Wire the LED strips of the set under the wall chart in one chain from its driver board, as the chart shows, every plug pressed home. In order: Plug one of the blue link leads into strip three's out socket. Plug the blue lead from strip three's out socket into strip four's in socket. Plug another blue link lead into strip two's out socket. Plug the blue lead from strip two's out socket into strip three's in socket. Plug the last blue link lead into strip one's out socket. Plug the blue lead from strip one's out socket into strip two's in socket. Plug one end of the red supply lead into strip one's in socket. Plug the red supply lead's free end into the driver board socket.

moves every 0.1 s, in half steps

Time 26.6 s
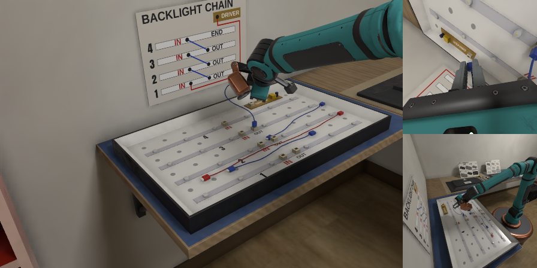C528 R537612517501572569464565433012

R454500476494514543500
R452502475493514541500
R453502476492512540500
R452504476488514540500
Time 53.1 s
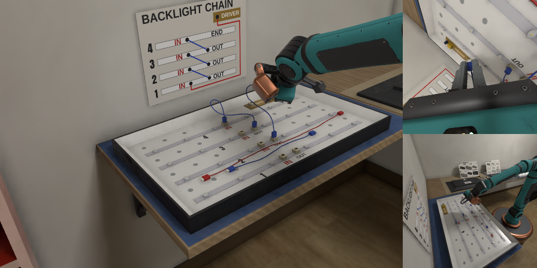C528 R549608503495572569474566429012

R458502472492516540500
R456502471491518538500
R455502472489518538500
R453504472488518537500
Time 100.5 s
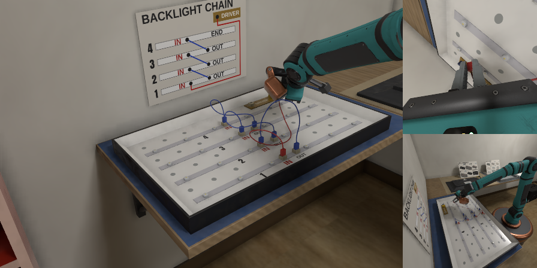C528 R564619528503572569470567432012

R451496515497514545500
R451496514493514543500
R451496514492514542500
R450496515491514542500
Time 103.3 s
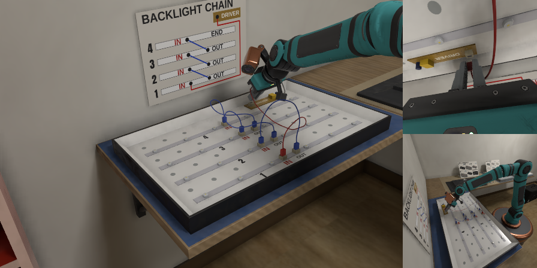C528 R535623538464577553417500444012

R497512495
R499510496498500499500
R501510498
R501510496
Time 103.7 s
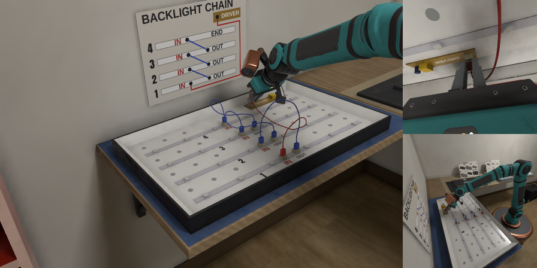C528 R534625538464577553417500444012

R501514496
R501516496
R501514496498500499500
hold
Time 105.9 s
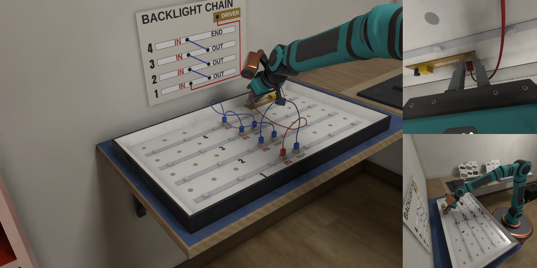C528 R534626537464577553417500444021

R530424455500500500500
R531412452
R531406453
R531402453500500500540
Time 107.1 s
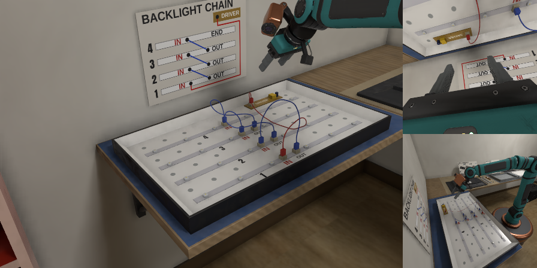C528 R547589519464577553417500444069

hold
hold
hold
hold
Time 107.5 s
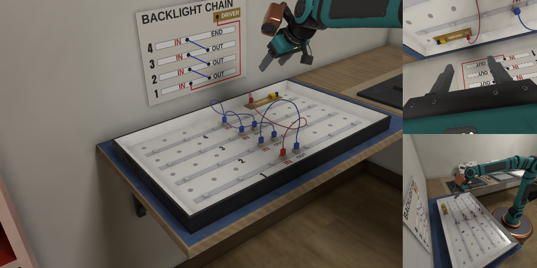C528 R547589519464577553417500444069

hold
hold
hold
hold
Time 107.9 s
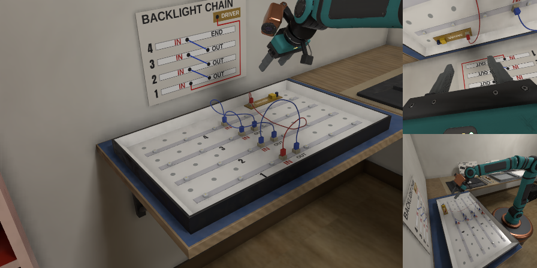C528 R547589519464577553417500444069

done
